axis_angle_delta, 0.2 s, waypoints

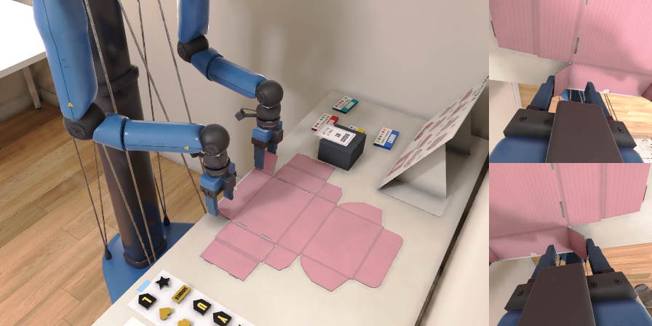R 337 -71 60, 0 6 -100, 0 -100 -6, 60. L 336 159 60, 0 -5 -100, 0 -100 5, 60. Base. Camera 894 -769 937, -43 64 -64, 83 56 0

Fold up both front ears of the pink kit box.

right position: 0.0 2.2 0.4; rotation: 1.00 0.05 0.00 3.9; gripper: 4.0
left position: 0.1 -2.1 0.4; rotation: -1.00 0.07 0.00 3.6; gripper: 4.0
base: 0.0 0.0 0.0
